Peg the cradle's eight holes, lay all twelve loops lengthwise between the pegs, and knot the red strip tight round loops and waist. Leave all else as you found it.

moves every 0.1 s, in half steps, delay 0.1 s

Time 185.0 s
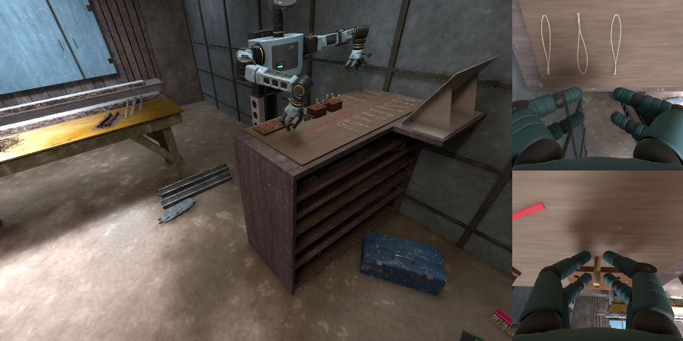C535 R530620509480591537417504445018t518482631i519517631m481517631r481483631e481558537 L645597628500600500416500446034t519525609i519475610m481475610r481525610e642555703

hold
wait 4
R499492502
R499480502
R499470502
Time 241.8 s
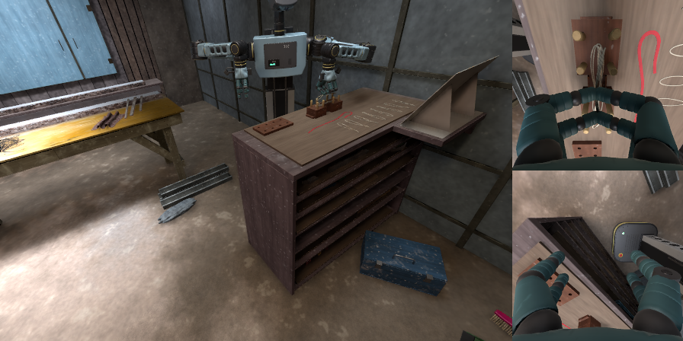C535 R475596571500600500504500600090t518447631i519553631m481553631r481447631e416545619 L586607566500600500554500416000t519503610i519493610m481495610r481505610e648566609

L501526503
L501538503
L501540503
L499540502
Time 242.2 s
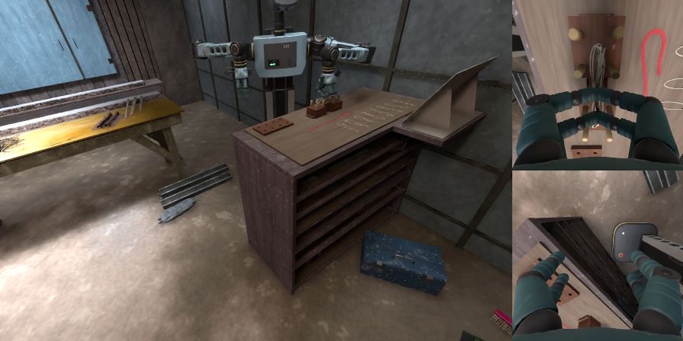C535 R475596571500600500504500600090t518447631i519553631m481553631r481447631e416545619 L586611566500600500554500416000t519503610i519493610m481495610r481505610e648567610

L501536503t500486486i500521479m500520479r500480479
L501526503t500494491i500513486m500512486r500488486
Lt500510498i500496496m500495496r500505496
Lt500519500i500483500m500481500r500519500
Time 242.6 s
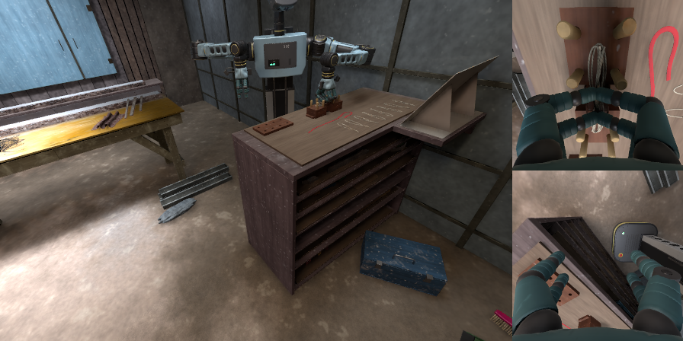C535 R475596571500600500504500600090t518447631i519553631m481553631r481447631e416545619 L586617566500600500553500415000t519504609i519494609m481495609r481505609e648569610

Lt500518502i500480502m500480502r500520502
Lt500514501i500485502m500484502r500516502
hold
Lt500503500m500497500r500503500
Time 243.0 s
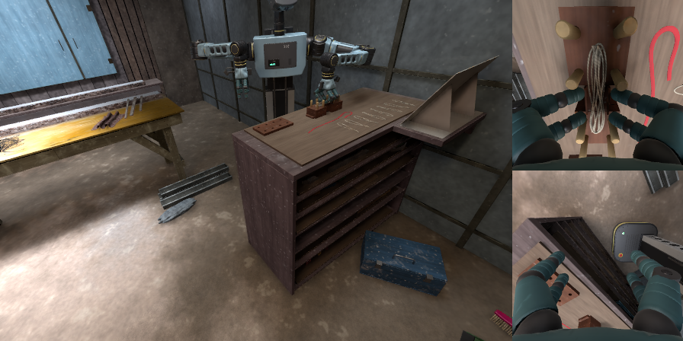C535 R475596571500600500504500600090t518447631i519553631m481553631r481447631e416545619 L586618566500600500553500415031t519524609i519476609m481476610r481524610e648569611

Li500499500
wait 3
L499494502
L499466502
L508436503500502500500
L546432506500520500500
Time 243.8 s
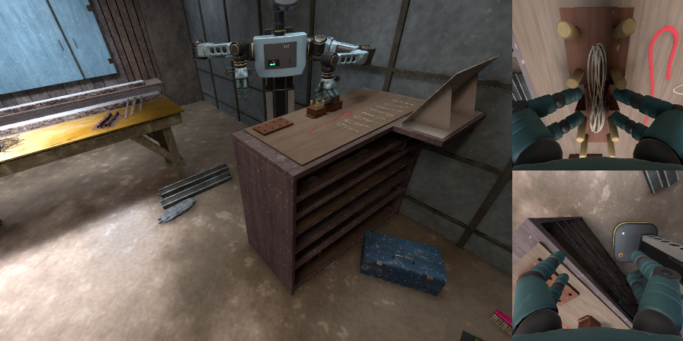C535 R475596571500600500504500600090t518447631i519553631m481553631r481447631e416545619 L586616566500600500554500416034t519525609i519475609m481475610r481525610e648569610

L591450510500540500500
L625470512500554500500
L638482514501558498500
L641494513501560498500
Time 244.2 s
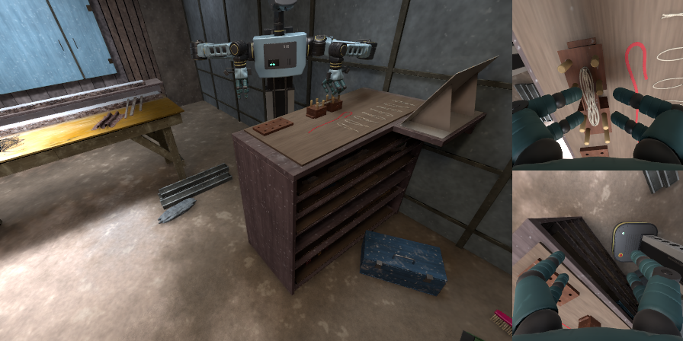C535 R475596571500600500504500600090t518447631i519553631m481553631r481447631e415545619 L599606567499600499537500407034t519525609i519475609m481475610r481525610e654563619

L642504514501562498500
L644514515501562498500
L646518516498562499500
L647522517498562499500
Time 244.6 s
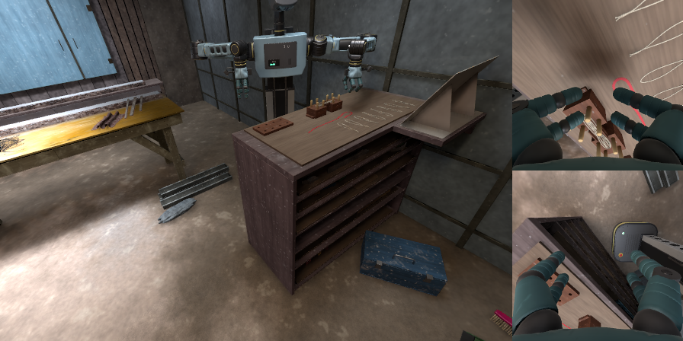C535 R475596571500600500504500600090t518447631i519553631m481553631r481447631e416545619 L624607569499600500501500400034t519525609i519475609m481475610r481525610e660557636

L649522516498562499500
L649522516499562497500e502488539
L646520516499562497500e500496526
L646522516499562497500
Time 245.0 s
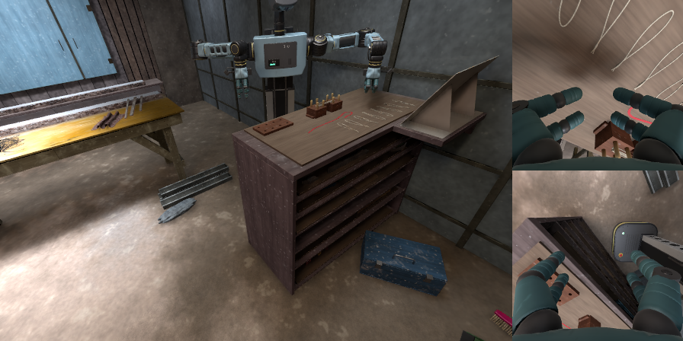C535 R475596571500600500504500600090t518447631i519553631m481553631r481447631e416545619 L650610571499600500464500407034t519525609i519475609m481475610r481525610e660552647

L646522516499562497500
L646522516499562497500
L646522516499562497500
L646522516499562497500
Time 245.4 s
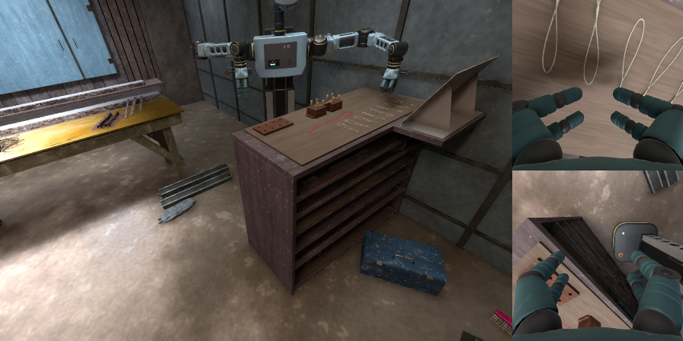C535 R475596571500600500504500600090t518447631i519553631m481553631r481447631e416545619 L676614574499600500433499426034t519525609i519475609m481475610r481525610e660552648

L638520514499558497500
L595516510499542497500
hold
hold
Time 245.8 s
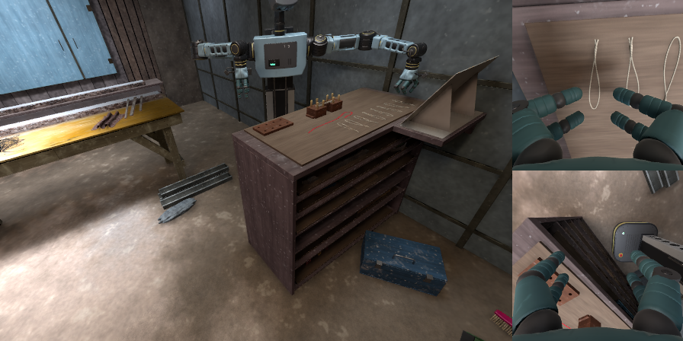C535 R476596571500600500504500600090t518447631i519553631m481553631r481447631e416545619 L700618576499600500412499453034t519525609i519475609m481475610r481525610e660555641

hold
hold
hold
hold
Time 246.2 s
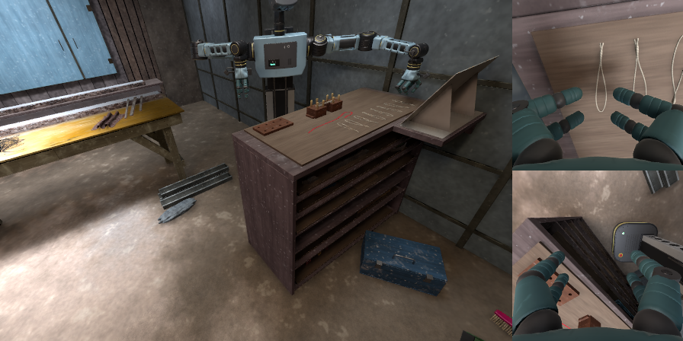C535 R475596571500600500504500600090t518447631i519553631m481553631r481447631e416545619 L701618577500600500410500456034t519525609i519475609m481475610r481525610e660556641

L497498501
hold
L497496501
hold
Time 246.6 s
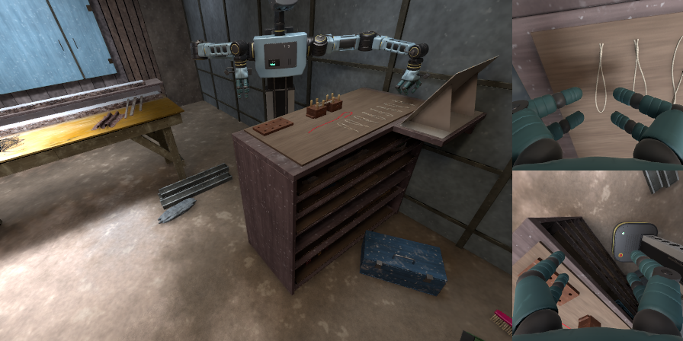C535 R475596571500600500504500600090t518447631i519553631m481553631r481447631e416545619 L701618576500600500410500456034t519525609i519475609m481475610r481525610e660556641

hold
hold
L494518498
L492538495498498499500
L491552492
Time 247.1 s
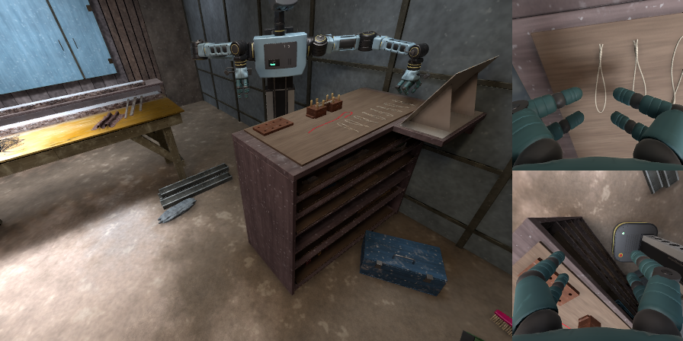C535 R475596571500600500504500600090t518447631i519553631m481553631r481447631e416545619 L701619576500600500410500455034t519525609i519475609m481475610r481525610e660556641

L493554493
L495550497500498500500
L496544500t500495500i500505500m500504500r500496500
L497528501
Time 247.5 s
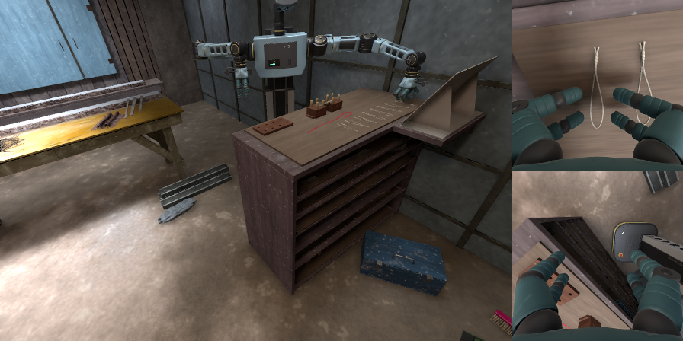C535 R475596571500600500504500600090t518447631i519553631m481553631r481447631e416545619 L700629574500600500411500455034t519525609i519475609m481475610r481525610e660558638

Li500505500m500504500r500496500
Lt500495500i500505500m500505500r500495500
Lt500495500i500505500m500505500r500495500
Lt500495500i500505500m500505500r500495500
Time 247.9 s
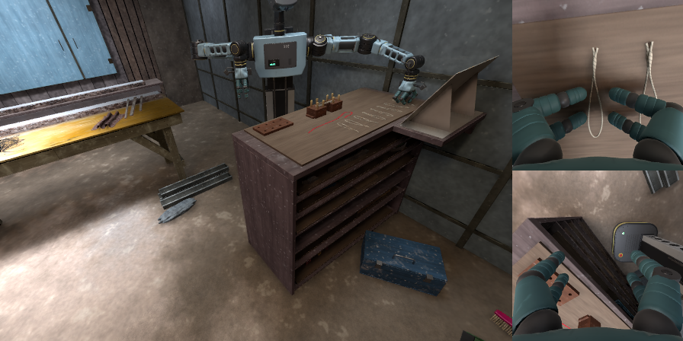C535 R475596571500600500504500600090t518447631i519553631m481553631r481447631e416545619 L699632574500600500411500454023t519520609i519480609m481479609r481521609e660559637

Lt500495500i500505500m500505500r500495500
Lt500495500i500505500m500505500r500495500
Lt500495500i500505500m500505500r500495500
Lt500495500i500505500m500504500r500495500
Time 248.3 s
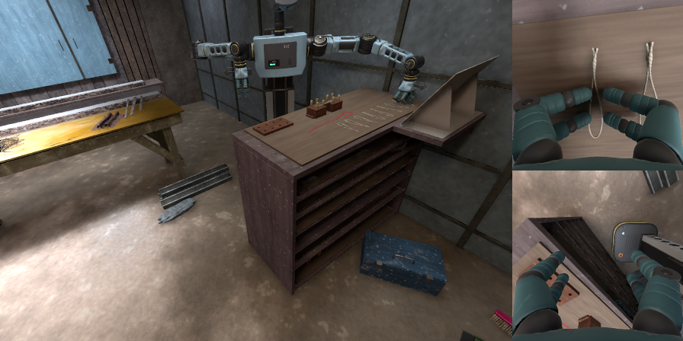C535 R475596571500600500504500600090t518447631i519553631m481553631r481447631e416545619 L699632574500600500411500454010t519513609i519486609m481485609r481515609e660559637

Lt500495501i500504501m500504501r500496501
Lt500496501i500504501m500504501r500496501
Lt500495501i500504501m500504501r500496501
Lt500495500i500505500m500505500r500495500
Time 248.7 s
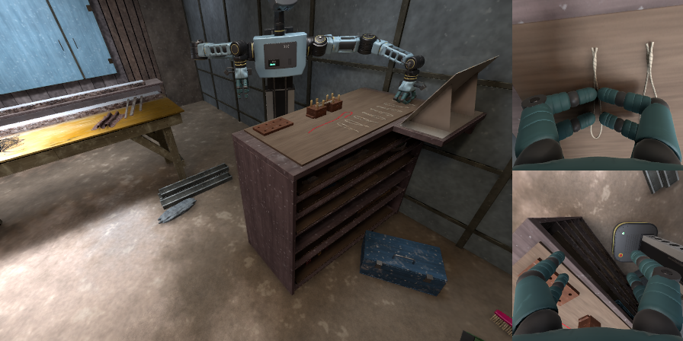C535 R475596571500600500504500600090t518447631i519553631m481553631r481447631e416545619 L699632574500600500411500454000t519507609i519492609m481490609r481509609e660559637

Lt500495500i500505500m500505500r500495500
Lm500505500r500495500
Lt500496499i500506499m500505499r500495499
Lm500506499r500494499
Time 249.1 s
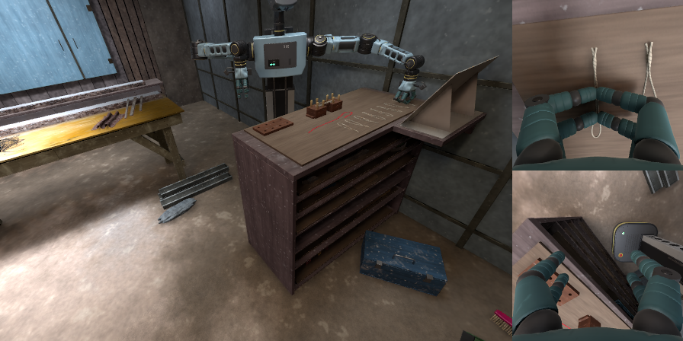C535 R475596571500600500504500600090t518447631i519553631m481553631r481447631e416545619 L699632574500600499411500454000t519504611i519493610m481494610r481506610e660559638

Li500507498
Lt500496497i500506496m500505496r500495496
Lt500490491i500514488m500513488r500487488
Lt500486486i500520480m500520480r500480480
Lt500485484i500521477m500521477r500479477
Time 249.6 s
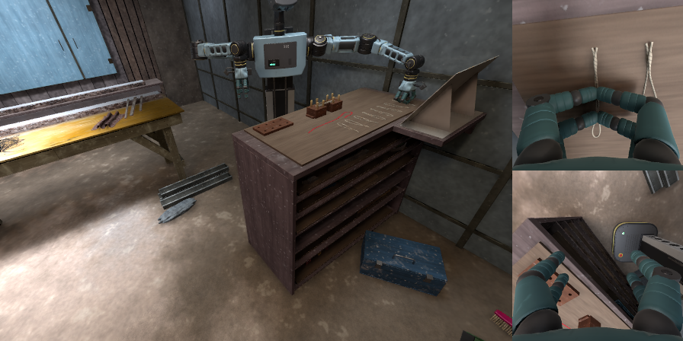C535 R475596571500600500504500600090t518447631i519553631m481553631r481447631e416545619 L699632574500600500411500454000t519504610i519494610m481495610r481505610e660559637

Lt500485485i500521478m500521478
Lt500485486r500480479
Lm500520479
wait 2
L498496503
L493466503
L483434501500498500500
L449420498500478500500
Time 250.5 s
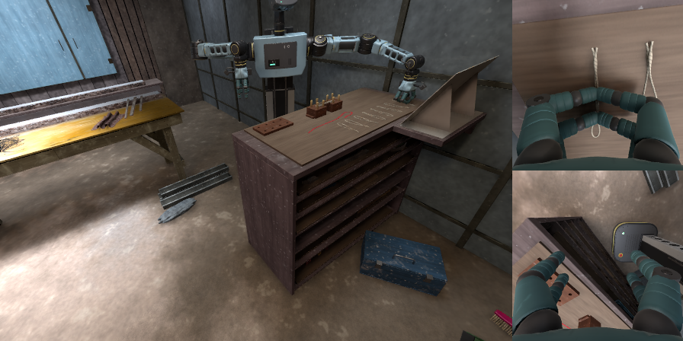C535 R475596571500600500504500600090t518447631i519553631m481553631r481447631e416545619 L699631574500600500411500454000t519503610i519494610m481495609r481504610e660558638

L408428496500456500500
L372444493500438500500
L353456492499430502500
L345460490499426502500e501492524
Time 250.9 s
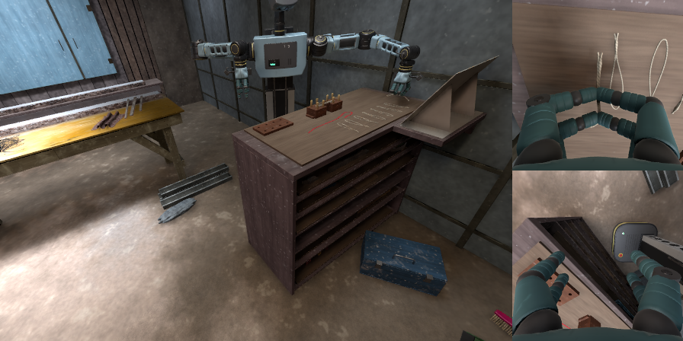C535 R475596571500600500504500600090t518447631i519553631m481553631r481447631e416545619 L687618573501600500423501437000t519503610i519494610m481495609r481504610e660553645

L343464491501426503500
L341462489501424503500
L340464491501424503500
L341462489501424503500
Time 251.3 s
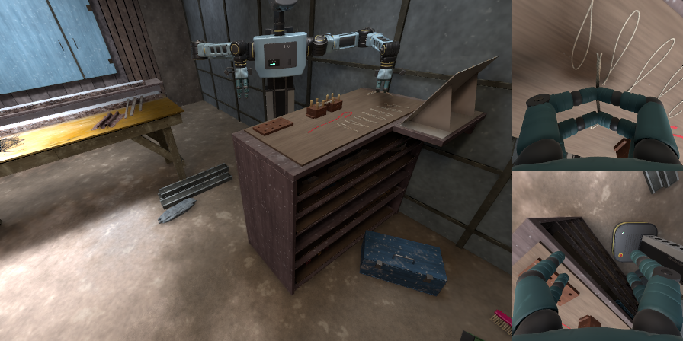C535 R475596571500600500504500600090t518447631i519553631m481553631r481447631e416545619 L660612571501600500457500410000t519503610i519494610m481495609r481504610e660552648

L341464489501426503500
L341466489501426503500
L343472491501428503500
L352482491501438503500
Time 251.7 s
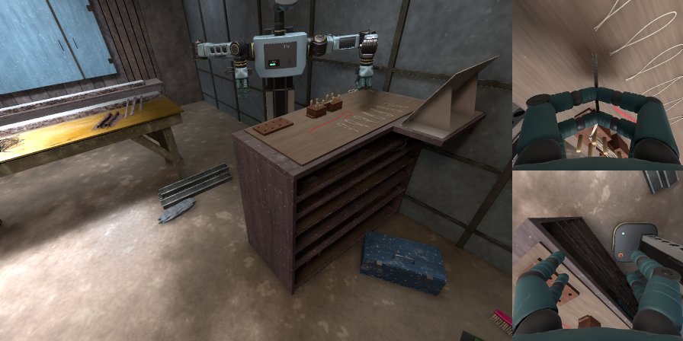C535 R475596571500600500504500600090t518447631i519553631m481553631r481447631e416545619 L633606569501600500501500400000t519503610i519494610m481495609r481504610e660555640

L361494492501450503500
L368504492501458503500e471530408
L372510493499462502500e462530407
L374514494499462502500
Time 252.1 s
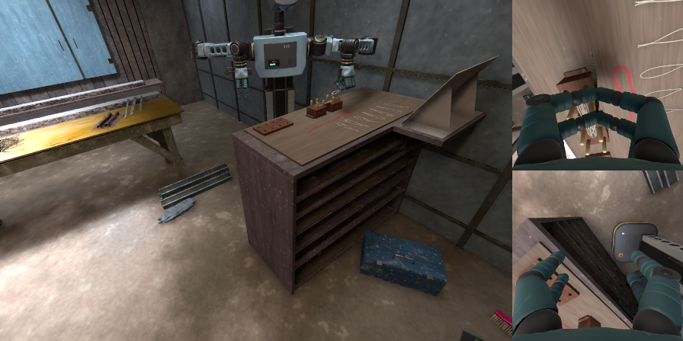C535 R475596571500600500504500600090t518447631i519553631m481553631r481447631e416545619 L608604567501600500534500406000t519503610i519494610m481495609r481504610e656561625

L381514493499466502500
L417510497501476503500
L458504499
hold
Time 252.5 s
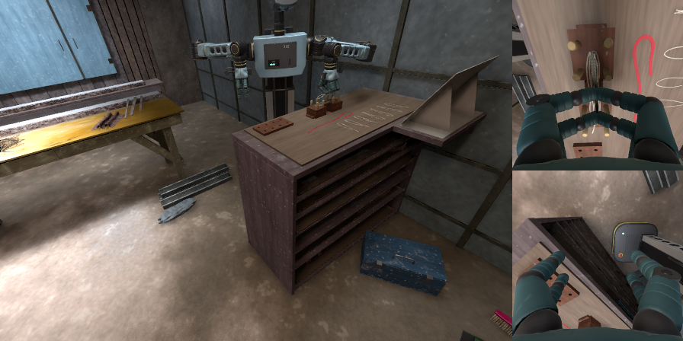C535 R475596571500600500504500600090t518447631i519553631m481553631r481447631e416545619 L588606566501600500552499415000t519503610i519494610m481495609r481504610e648566610

L501500503
hold
hold
hold
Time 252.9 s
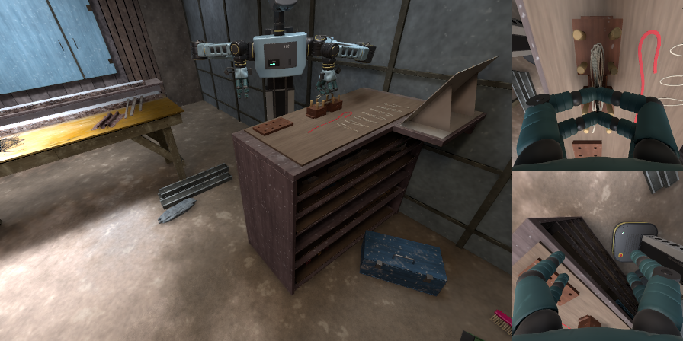C535 R475596571500600500504500600090t518447631i519553631m481553631r481447631e416545619 L586607566500600500554500416000t519503610i519494610m481495609r481504610e648566609

hold
hold
hold
hold
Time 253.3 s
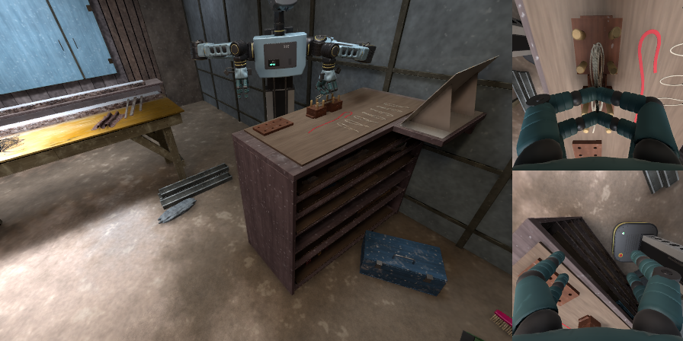C535 R475596571500600500504500600090t518447631i519553631m481553631r481447631e416545619 L586607566500600500553500416000t519503610i519494610m481495609r481504610e648566609

hold
hold
hold
hold
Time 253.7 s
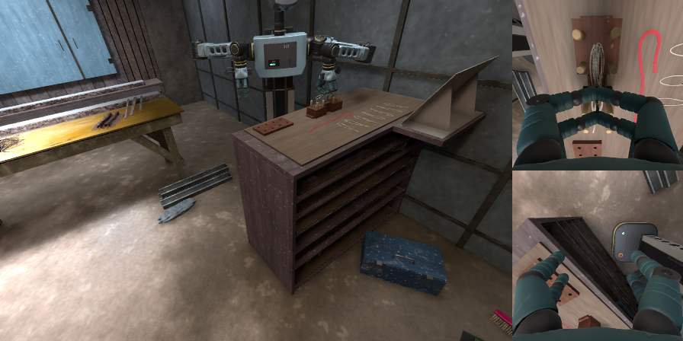C535 R475596571500600500504500600090t518447631i519553631m481553631r481447631e416545619 L586607566500600500553500415000t519503610i519494610m481495609r481504610e648566609

L501512503
L499526502
L499538502
L499540502
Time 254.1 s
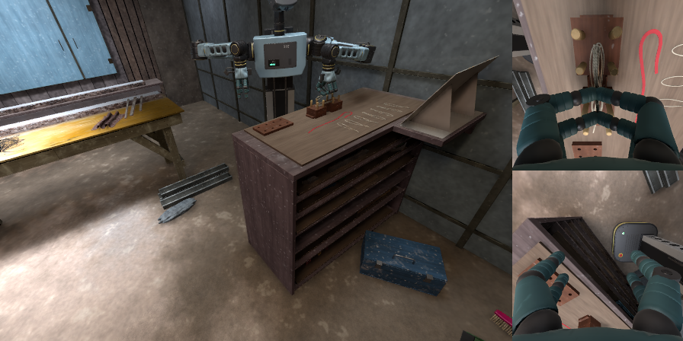C535 R475596571500600500504500600090t518447631i519553631m481553631r481447631e416545619 L586609566500600500553500415000t519503610i519494610m481495609r481504610e648567609

L499540502
L499536502t500486486i500520479
L499524502t500493492i500513487m500512487r500488487
L499512502t500509499i500496497m500495497r500506497
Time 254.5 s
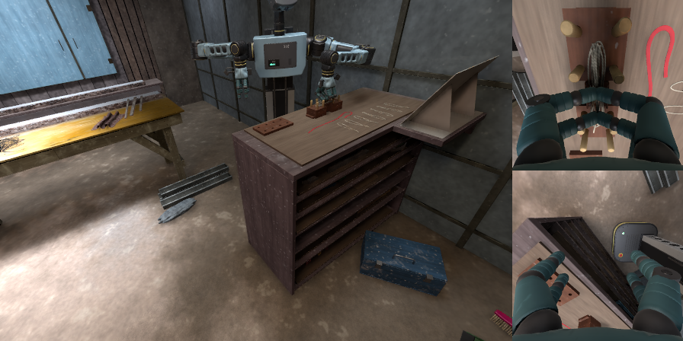C535 R475596571500600500504500600090t518447631i519553631m481553631r481447631e416545619 L586616565500600500553500416000t519503609i519494610m481495609r481504610e648569610

Lt500520500i500482500m500481500r500519500
Li500481501m500480501r500520501
Lt500514501
hold
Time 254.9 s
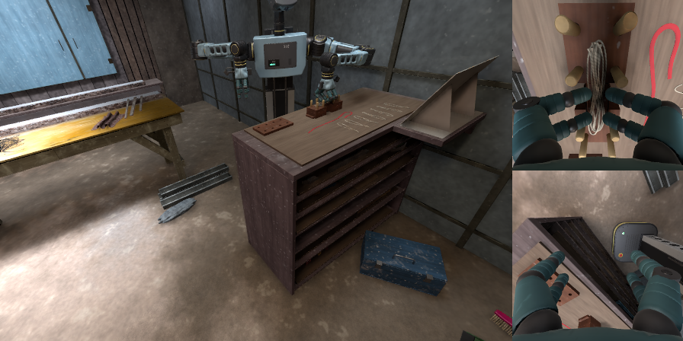C535 R475596571500600500504500600090t518447631i519553631m481553631r481447631e416545619 L586617565500600500553500415021t519519609i519482609m481482609r481518609e648569610

hold
Lm500499500
hold
L501492503
L501466503
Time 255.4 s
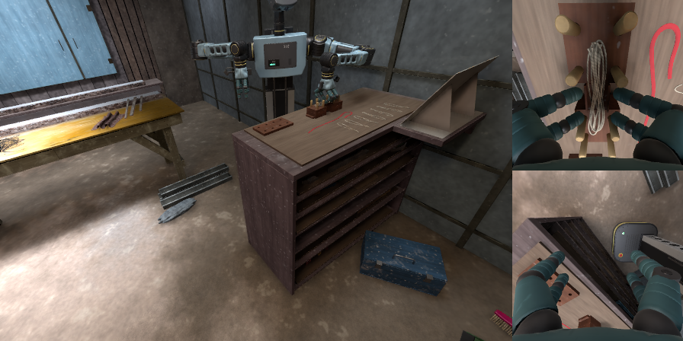C535 R475596571500600500504500600090t518447631i519553631m481553631r481447631e416545619 L586617565500600500553500415034t519525610i519475609m481475609r481525610e648569610

L508438503500502500500
L545436500500520500500
L587450501500540500500
L622470501500554500500
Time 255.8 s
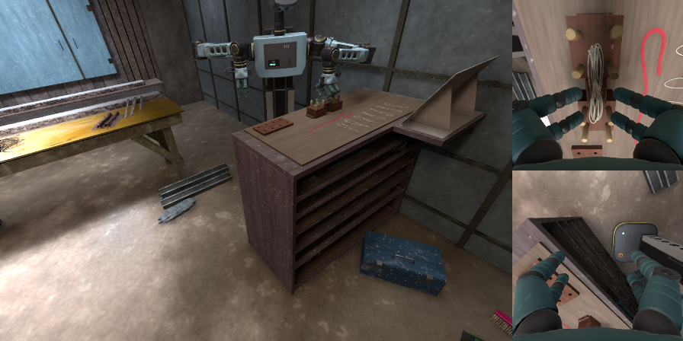C535 R475596571500600500504500600090t518447631i519553631m481553631r481447631e416545619 L588609565500600500551500414034t519525610i519475609m481475609r481525609e649567611

L635482503500558500500
L639496500499556497500
L641506502499556497500
L643516503499556497500
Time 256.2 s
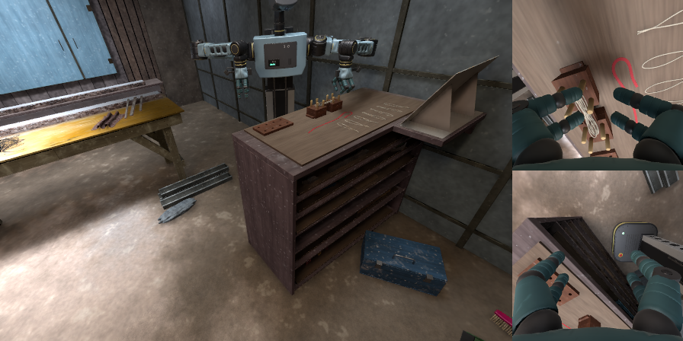C535 R475596571500600500504500600090t518447631i519553631m481553631r481447631e416545619 L610606565499600500520500402034t519525610i519475609m481475609r481525609e657561625

L644520504498556499500
L645524502499554497500
L645526502499554497500
L645526502499554497500
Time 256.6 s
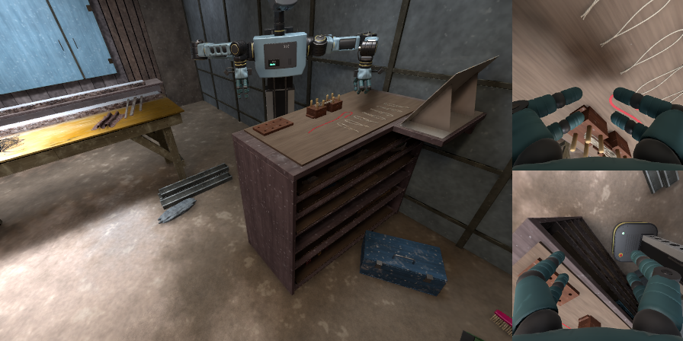C535 R475596571500600500504500600090t518447631i519553631m481553631r481447631e416545619 L635609565499600500487500401034t519525610i519475609m481475609r481525609e660556638

L644526504498556499500
L644526504498556499500
L643526503499556497500
L644526501499554497500
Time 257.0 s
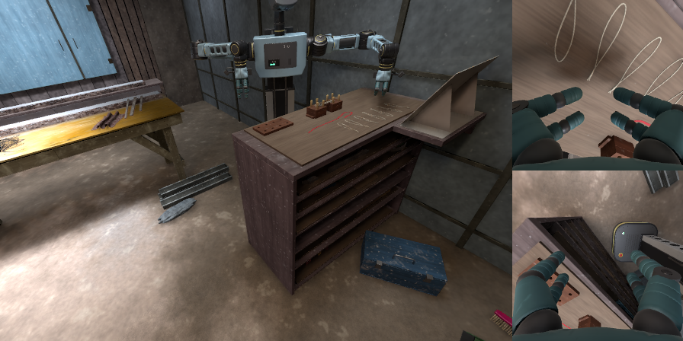C535 R475596571500600500504500600090t518447631i519553631m481553631r481447631e416545619 L661614565499600500455499411034t519525610i519475609m481475609r481525609e660554642

L635524503499552497500
L593518502499536497500
L546510503
L511502502499506497500
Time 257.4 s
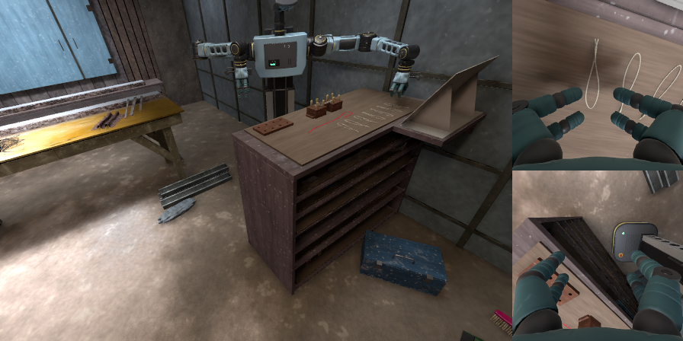C535 R476596571500600500504500600090t518447631i519553631m481553631r481447631e416545619 L684618566499600500431499428034t519525610i519475609m481475609r481525609e660557638

L497498501499502497500
hold
L497502501
L497520501500504500500
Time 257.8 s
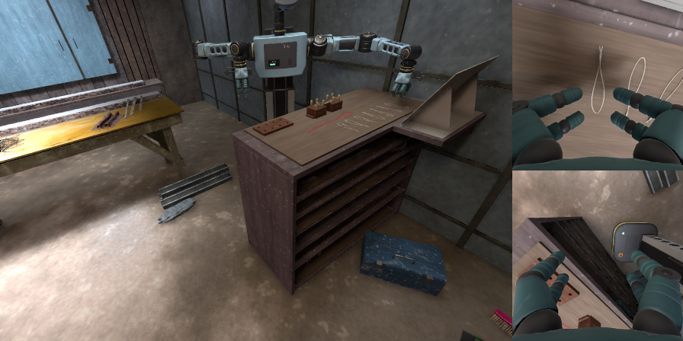C535 R475596571500600500504500600090t518447631i519553631m481553631r481447631e416545619 L686618566500600500429500430034t519525610i519475609m481475609r481525609e660557637

L496538500500508500500
L496550500500510500500
L494554501498510499500
L496550502
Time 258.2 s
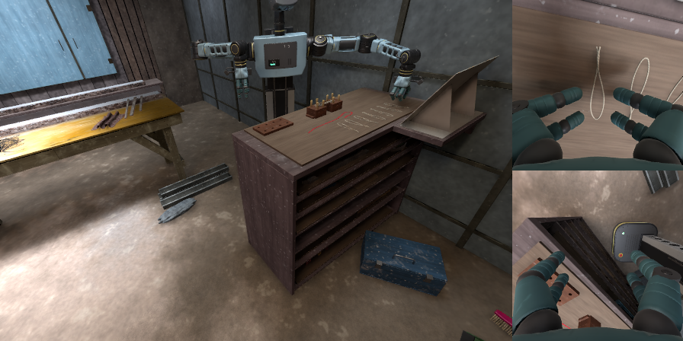C535 R475596571500600500504500600090t518447631i519553631m481553631r481447631e416545619 L686624565500600500426500433034t519525610i519475609m481475609r481525609e660558636

L496544502t500496500i500505500m500505500r500495500
L499528502
Lt500496500
Lt500495500i500505500m500505500r500495500
